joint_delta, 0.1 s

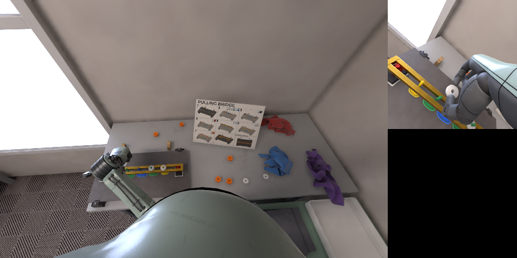R joints -61 9 104 -23 -85 36, 395 435 164, 0 -2 -100, 93 36 -1, 14, tips 22 33 129, 24 78 130, 8 53 78, -13 51 70. Torso joints 836. Base. Head 10 53. Camera 103 14 948, 60 10 -80, 17 -98 0

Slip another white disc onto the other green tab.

R497494475501533516497t500502499i501497499m500500500r500500500 E499500
